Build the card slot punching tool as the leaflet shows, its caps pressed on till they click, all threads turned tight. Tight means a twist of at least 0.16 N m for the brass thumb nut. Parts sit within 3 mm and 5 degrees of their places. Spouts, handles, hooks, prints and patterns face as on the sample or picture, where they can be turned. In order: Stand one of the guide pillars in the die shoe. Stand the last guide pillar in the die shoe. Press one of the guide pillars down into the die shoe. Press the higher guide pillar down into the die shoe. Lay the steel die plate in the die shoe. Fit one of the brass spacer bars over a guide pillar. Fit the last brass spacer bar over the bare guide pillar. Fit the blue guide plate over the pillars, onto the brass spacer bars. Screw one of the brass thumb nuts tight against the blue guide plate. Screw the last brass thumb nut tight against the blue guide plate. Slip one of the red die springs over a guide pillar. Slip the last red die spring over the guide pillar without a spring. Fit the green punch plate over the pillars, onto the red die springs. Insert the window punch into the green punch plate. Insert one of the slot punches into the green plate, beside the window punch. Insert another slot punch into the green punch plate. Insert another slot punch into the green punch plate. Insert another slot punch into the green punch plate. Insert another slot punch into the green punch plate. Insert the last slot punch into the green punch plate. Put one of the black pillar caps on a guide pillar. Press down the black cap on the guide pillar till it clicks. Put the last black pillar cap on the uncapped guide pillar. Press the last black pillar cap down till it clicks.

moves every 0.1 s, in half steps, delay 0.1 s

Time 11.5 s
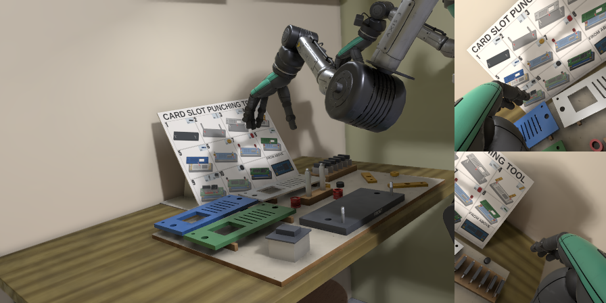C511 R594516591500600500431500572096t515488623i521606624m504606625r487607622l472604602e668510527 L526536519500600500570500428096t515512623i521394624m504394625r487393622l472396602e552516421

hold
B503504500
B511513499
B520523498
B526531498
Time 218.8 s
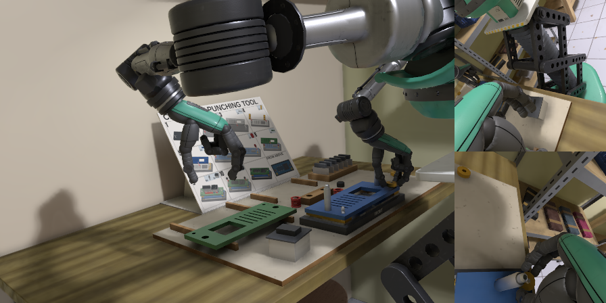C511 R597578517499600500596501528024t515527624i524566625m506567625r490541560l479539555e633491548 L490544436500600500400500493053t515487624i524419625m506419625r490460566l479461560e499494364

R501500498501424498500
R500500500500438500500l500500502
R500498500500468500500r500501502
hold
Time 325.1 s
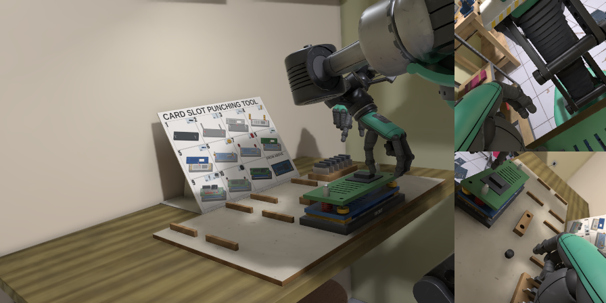C511 R592558580497600496429495429071t515488623i515605624m506543574r490541566l479539560e651499533 L588565498497600497431500573048t515485624i523422625m507422626r490460566l479461559e539506447

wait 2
R500500500
hold
Re498512499
Re501520496
Re499524494
Re498524493
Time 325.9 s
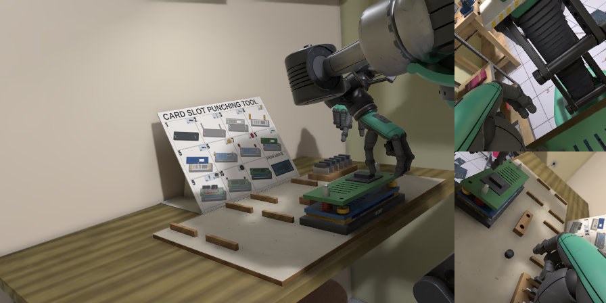C511 R592558580497600496429495430071t515488623i515605624m506543574r490541566l479539560e651503533 L588565498497600497431500573048t515485624i523422625m507422626r490460566l479461559e539506447

Re495524494
R498500499e495524494
Re492524494
Re490524493
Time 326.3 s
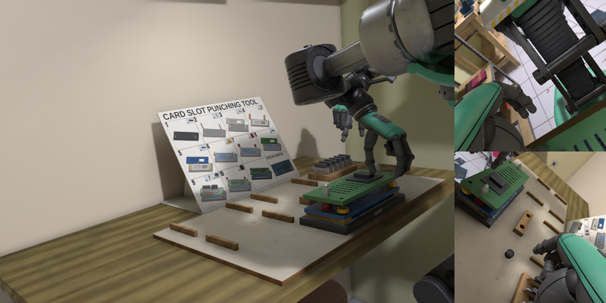C511 R592558580497600496429495430071t515488623i515605624m506543574r490541566l479539560e650506532 L588565498497600497431500573048t515485624i523422625m507422626r490460566l479461559e539506447

R500498500e489522492
Re486522489
R500498500e484518491
Re486516492
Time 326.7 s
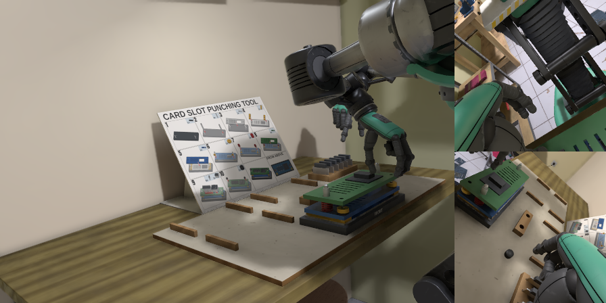C511 R592558580497600496429495430071t515488623i515605624m506543574r490541566l479539560e648511531 L588565498497600497431500573048t515485624i523422625m507422626r490460566l479461559e539506447

hold
hold
hold
hold
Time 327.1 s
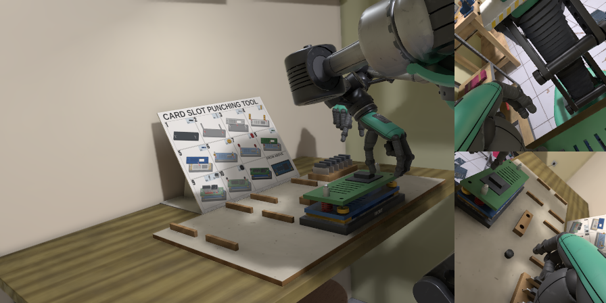C511 R592558580497600496429495429071t515488623i515605624m506543574r490541566l479539560e646513530 L588565498497600497431500573048t515485624i523422625m507422626r490460566l479461559e539506447

hold
R497500500500506500500t501508502i500498501 L487496490500494500500
R492502501502514501500t500514502i499492501 L472494481500486500500
R487506500502524501500t500517501i499488501 L450490470500478500500
R483506500500530500500t500513500i500488500 L434486458500470500500
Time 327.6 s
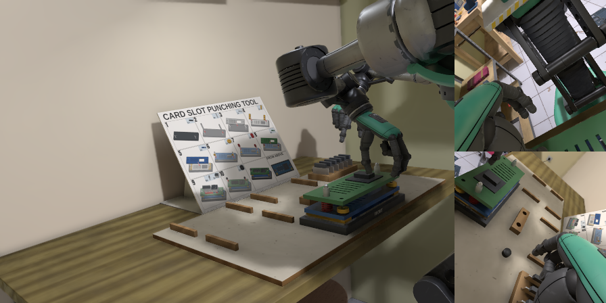C511 R591558581497600497425496434058t515498624i515599625m506543574r490541566l479539560e647514529 L584565495497600497427500568048t515485624i523422625m507422626r490460566l479461559e534507444

R482508501500534500500t500511500i500488500 L425482450501464498500e411494422
R479508502500536500500t500507500i500488500 L420482450501464498500e417490414
R479508502502538501500t500507500i500497500 L419482448500464500500e426490412
R480510503502538501500t501510499i501495500m500500498r500500499l500500498 L421484448498464499500e436492406
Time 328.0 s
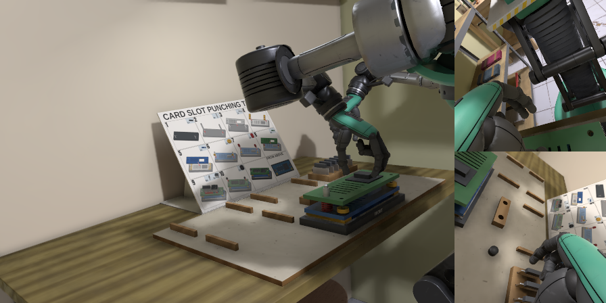C511 R587560581497600497410496456037t515511624i515583625m506543574r490541566l479539560e652519527 L568561485498600498412500547048t515485624i523422625m507422626r490460566l479461559e517506429

R480510503502538501500t500502500i500497500m501500500r500500501l501500500 L420482450498462499500e444490405
R479508502500538500500t500501500i500494500m500500499r500499500 L420482450500462500500e454488402
R479508502500538500500t500497500i500498500m500500501r500500501l500500501 L420482450500464500500e464488402
R480506503502536501500 L420482450500464500500e472484401
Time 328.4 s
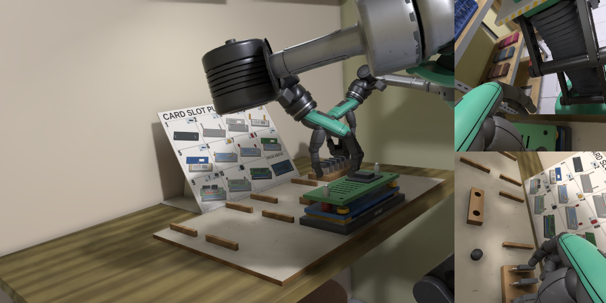C511 R582562582496600498402496483030t515516624i515579625m506543574r490540566l479539560e657524525 L551557474499600498402500521048t515485624i523422625m507422626r490460566l479461559e504504408

R480510503502536501500t500499500 L421482448500464500500
R480510503502538501500 L421482448500464500500
R479508502502538501500 L420482450500464500500
R479508502500538500500 L420484450500462500500
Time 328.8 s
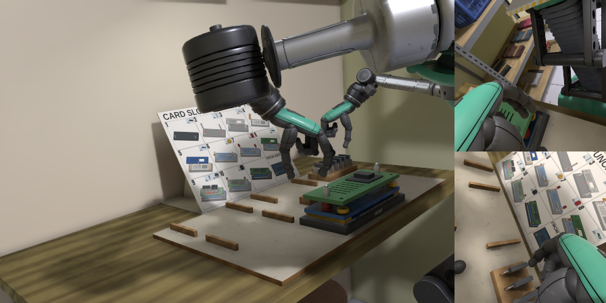C511 R578564583496600500401496510032t515514624i515579625m506543574r490540566l479539560e660526523 L534553464500600499400500494048t515485624i523422625m507422626r490460566l479461559e500501387

R479510502500536500500 L420482450500462500500
R479510502502536501500 L420482450499464502500e509476422
R480508503502538501500 L420482450499464502500
R480508503500538500500 L422482451500464500500
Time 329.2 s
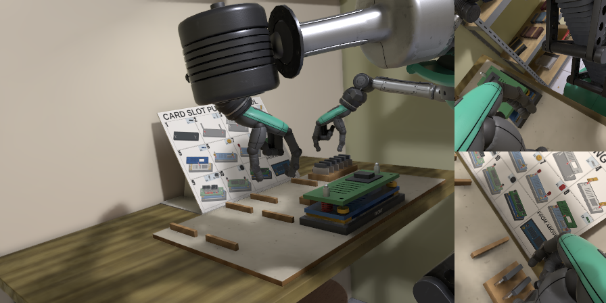C511 R573566583496600502408495540032t515514624i515579625m506543574r490540566l479539560e661530521 L514549452500600499407500464048t515485624i523422625m507422626r490460566l479461559e502496365

R480508503500538500500 L420484450500464500500
R479510502500538500500 L420484450502464501500
R479508502500536500500 L425484450500464503500
R480506503502532501500 L431484455499468502500
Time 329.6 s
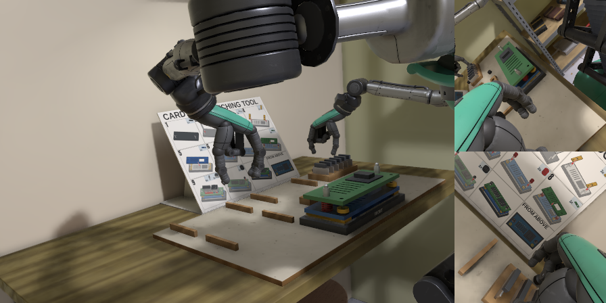C511 R569568584496600502421496561032t515514624i515579625m506543574r490540566l479539560e659531520 L500546442500600500418501443048t515485624i523422625m507422626r490460566l479461559e505494355

R486504502502524501500 L448488466500476500500
R492504501500516500500 L467492480500484500500
R497502500500508500500 L484496491
hold
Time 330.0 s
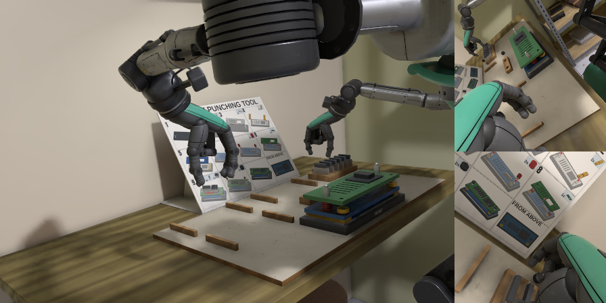C511 R567569584496600503432495573032t515514624i515579625m506543574r490540566l479539560e655533518 L490544436500600500428500430048t515485624i523422625m507422626r490460566l479461559e508492348

hold
hold
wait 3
L500500503
hold
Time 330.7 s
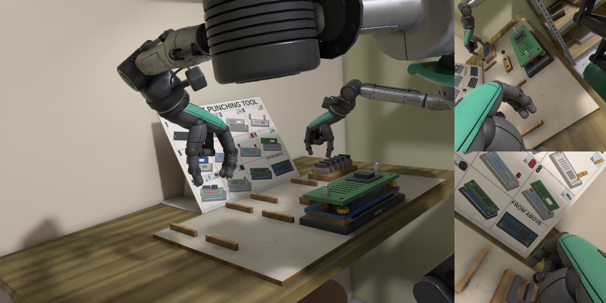C511 R567569584496600503432495573032t515514624i515579625m506543574r490540566l479539560e655534518 L490544436500600500428500431048t515485624i523422625m507422626r490460566l479461559e508492348

hold
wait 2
R500498500e480522483
Re463540467
R498500499e456542462
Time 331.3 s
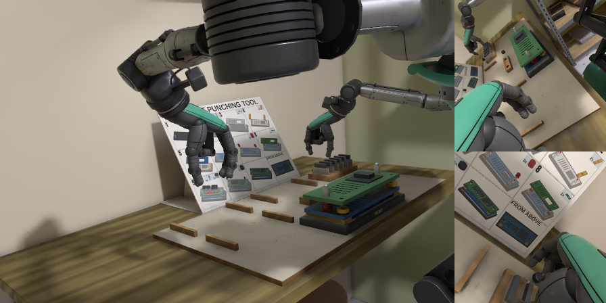C511 R567569585496600503432495573032t515514624i515579625m506543574r490540566l479539560e654535517 L490544436500600500428500431048t515485624i523422625m507422626r490460566l479461559e508492348

Re453536462
Re449532461
Re447526460
Re453518467
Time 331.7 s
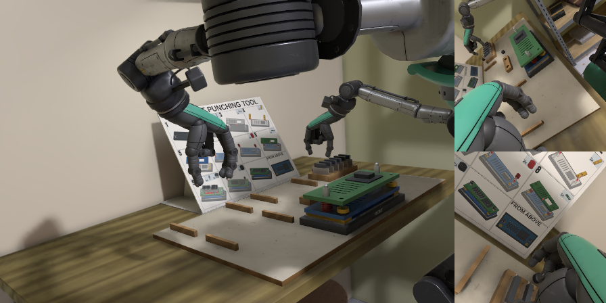C511 R567569584496600503432495573032t515514624i515579625m506543574r490540566l479539560e644543509 L489544436500600500428500431048t515485624i523422625m507422626r490460566l479461559e508492348

hold
hold
R502500501501500498500
hold
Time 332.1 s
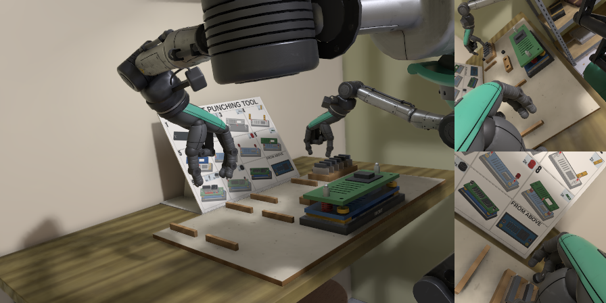C511 R567569584496600503432495573032t515514624i515579625m506543574r490540566l479539560e638546504 L489544436500600500428500431048t515485624i523422625m507422626r490460566l479461559e508492348

hold
R501516498
R502532497498502499500
R502540497
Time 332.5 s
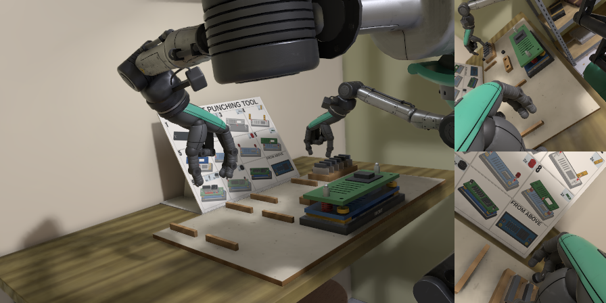C511 R567570584497600503432495573032t515514624i515579625m506543574r490540566l479539560e638546504 L490544436500600500428500431048t515485624i523422625m507422626r490460566l479461559e508492348

R503534500
R501522498
hold
hold
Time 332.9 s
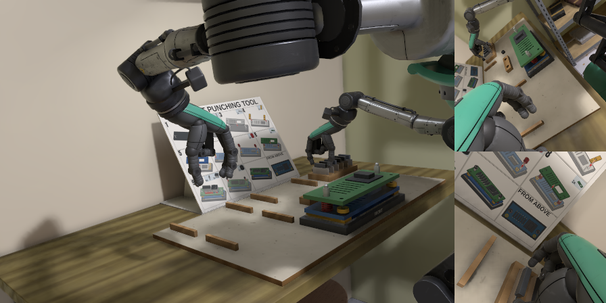C511 R567578584497600502432496573032t515514624i515579625m506543574r490540566l479539560e639547503 L490544436500600500428500431048t515485624i523422625m507422626r490460566l479461559e508492348

Rt500503500i500497500
Rt500505500i500495500
hold
Rt500504500i500495500
Rt500504500i500495500
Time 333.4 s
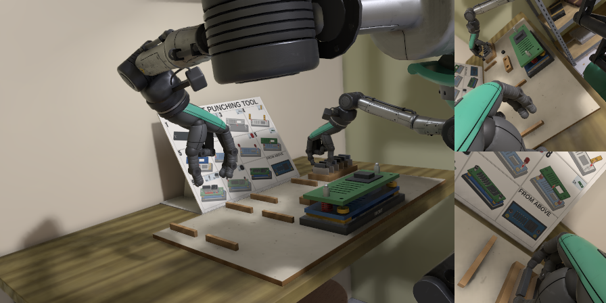C511 R567578584497600502432496573025t515519624i515574625m506543574r490540566l479539560e639547503 L490544436500600500428500431048t515485624i523422625m507422626r490460566l479461559e508492348

Ri499500500
Ri500496499m500500499r500500499
Rt500509499i501490498m500500497r500500497l501500497
Rt501513498i502485497
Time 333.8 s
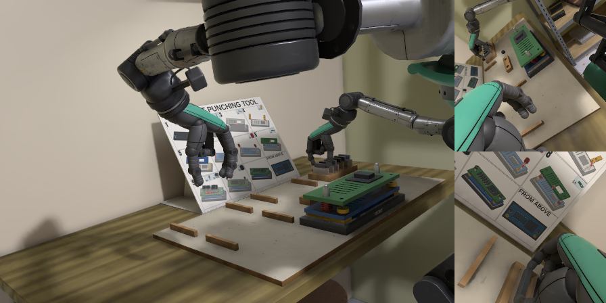C511 R567578584497600502432496573023t515520624i515573625m506543574r490541566l479539560e639547503 L490544436500600500428500431048t515485624i523422625m507422626r490460566l479461559e508492348

Rt501513497m500500497r500500497
Rt501515497i502485497m500500497r500500497l501500497
Rm500500497
Rm500500497r500500497l500500498
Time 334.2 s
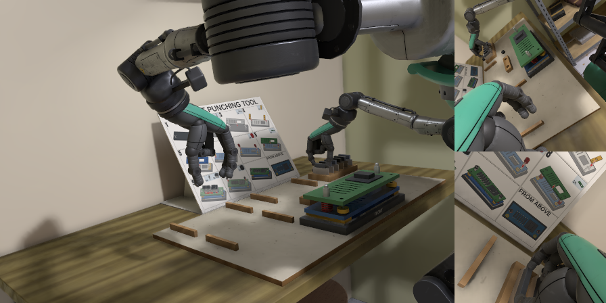C511 R567578584497600502432496573022t515521624i515572625m506544570r490540562l479539556e639547503 L490544436500600500428500431048t515485624i523422625m507422626r490460566l479461559e508492348

R500496500m500500497r500500497l500500498
R500482500
R501464496m500500497r499501497l500501498
R501446478
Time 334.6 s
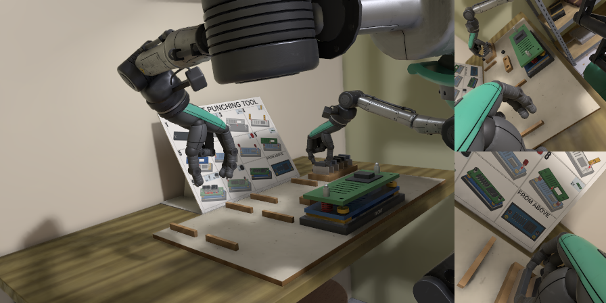C511 R567575584497600502432496573022t515521624i516572625m506544566r491540559l479539553e639547503 L490544436500600500428500431048t515485624i523422625m507422626r490460566l479461559e508492348

R503438457
R503448427m500501498r500501499l500501499
R501464406
R502474394
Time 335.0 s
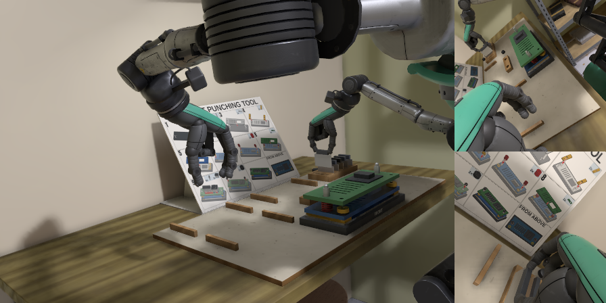C511 R568565573497600503432496573022t515521624i516572625m506544563r490541557l478541552e641549501 L490544436500600500428500431048t515485624i523422625m507422626r490460566l479461559e508492348

R502476394r500501499l500501499
R502478394
R504476395e522518464
R504476395e530512477
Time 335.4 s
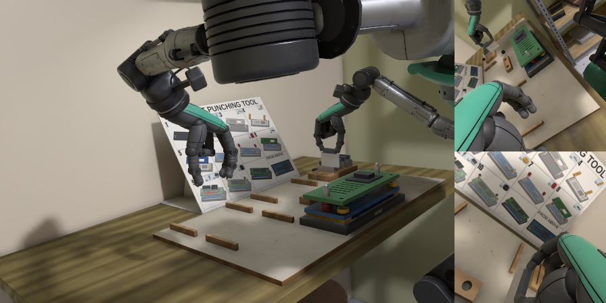C511 R568559548497600503432496573022t515521624i516572625m506545563r490542556l478542551e647556489 L489544436500600500428500431048t515485624i523422625m507422626r490460566l479461559e508492349

R504476392
R502476394
R502476394498498499500
R502476394
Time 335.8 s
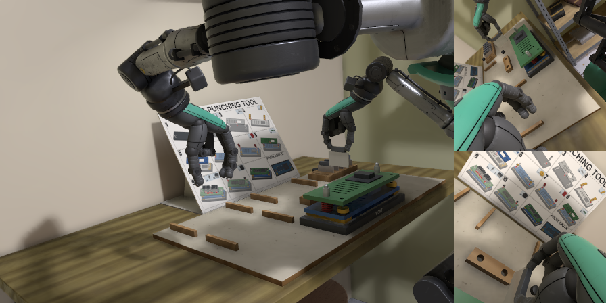C511 R569555528497600503432496573022t515521624i516572625m506545563r490542556l478542551e650558484 L490544436500600500428500431048t515485624i523422625m507422626r490460566l479461559e508492349

R502480394e506504485
R502498404
R503518420
R502530451
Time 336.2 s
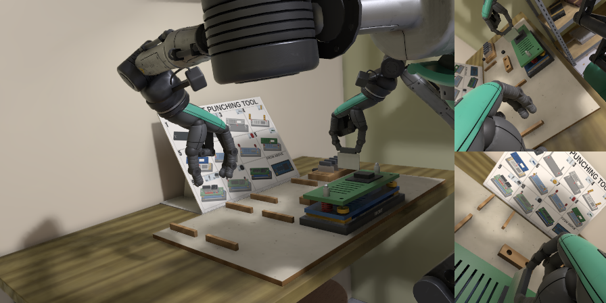C511 R569554506498600503432496573022t515521624i516572625m506545563r490542556l478542551e653559477 L490544436500600500428500431048t515485624i523422625m507422626r490460566l479461559e508492348

R500532480
R501522496
hold
hold
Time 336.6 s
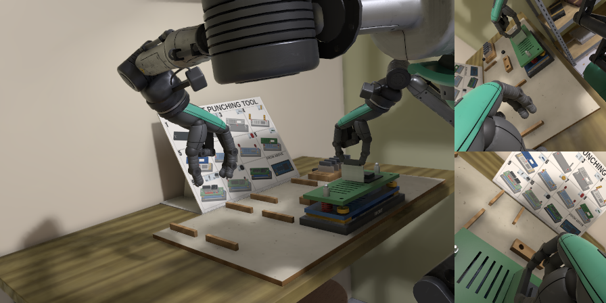C511 R570558503498600503432497573022t515521624i516572625m506545563r490542556l478542551e656560475 L490544436500600500428500431048t515485624i523422625m507422626r490460566l479461559e508492348

hold
hold
R499500502501502498500
R499504502501504498500
R499506502
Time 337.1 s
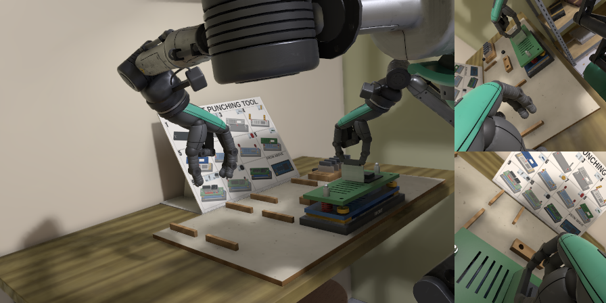C511 R570558503499600503432497573022t515521624i516572625m506545563r490542556l478542551e656560475 L490544436500600500428500431048t515485624i523422625m507422626r490460566l479461559e508492348

R502510501
R502510501
R501510498
R501510498
